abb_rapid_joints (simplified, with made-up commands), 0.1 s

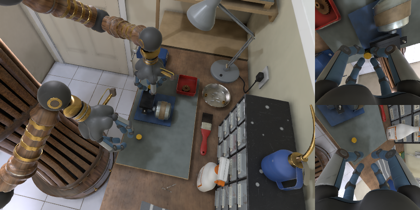R joints 5 23 -66 126 -2 -109 111, 502 167 200, 53 21 -82, 61 -76 20, 40, tips 0 -30 179, 29 0 179, 0 30 179, -29 0 179. L joints -78 -44 86 130 50 -115 157, 429 453 135, 0 0 -100, 73 -68 0, 31, tips 0 26 179, 26 0 179, 0 -25 179, -26 0 179. Torso joints 492. Camera 722 25 876, -24 43 -87, 83 55 4
T_ROB_R: MoveAbsJ [4.5,22.7,-66.1,126.1,-2.4,-108.8,111.4], v10, fine, tool0;
T_ROB_R: g_MoveTo 39.8;
T_ROB_R: Set_thumb [0.0,-29.8,178.9];
T_ROB_R: Set_index [29.3,0.1,178.8];
T_ROB_R: Set_middle [-0.1,29.6,178.9];
T_ROB_R: Set_ring [-29.1,-0.1,178.9];
T_ROB_L: MoveAbsJ [-77.6,-44.1,86.3,130.2,50.0,-115.4,157.1], v10, fine, tool0;
T_ROB_L: g_MoveTo 31.4;
T_ROB_L: Set_thumb [0.0,25.6,178.7];
T_ROB_L: Set_index [25.6,0.0,178.8];
T_ROB_L: Set_middle [0.1,-25.4,178.6];
T_ROB_L: Set_ring [-25.9,0.3,179.1];
Set_torso [491.6];

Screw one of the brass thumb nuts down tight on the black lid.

T_ROB_R: g_MoveTo 39.6;
T_ROB_R: Set_index [29.9,0.1,179.1];
T_ROB_R: Set_middle [-0.1,29.8,179.3];
T_ROB_R: Set_ring [-29.5,-0.1,179.0];
T_ROB_L: MoveAbsJ [-77.8,-44.1,86.4,130.1,50.1,-115.4,157.6], v10, fine, tool0;
T_ROB_L: g_MoveTo 31.6;
T_ROB_L: Set_thumb [0.0,25.5,178.7];
T_ROB_L: Set_index [25.4,-0.1,178.8];
T_ROB_L: Set_middle [0.1,-25.2,178.0];
T_ROB_L: Set_ring [-25.5,0.3,178.3];
